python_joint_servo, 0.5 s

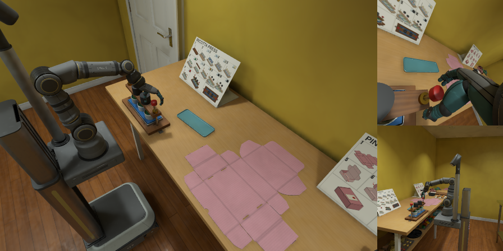R joints 4 -17 9 124 -32 52 65, 405 -32 1070, -1 1 -100, 71 -70 -1, 67, tips 12 0 104, 20 80 105, 6 79 106. Torso joints 539. Base. Camera 47 -860 1780, 40 58 -71, 82 -57 0
arm.servo_j([0.064, -0.292, 0.154, 2.168, -0.551, 0.907, 1.138])
arm.gripper.move(0.067)
arm.move_thumb(0.012, 0.000, 0.104)
arm.move_index(0.020, 0.080, 0.105)
arm.move_middle(0.006, 0.079, 0.106)
torso.move(0.539)
base.move(0.000, 0.000, 0.000)

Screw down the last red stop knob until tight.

arm.servo_j([-0.011, -0.262, -0.034, 2.146, -0.408, 0.697, 0.664])
arm.gripper.move(0.068)
arm.move_thumb(0.012, -0.001, 0.104)
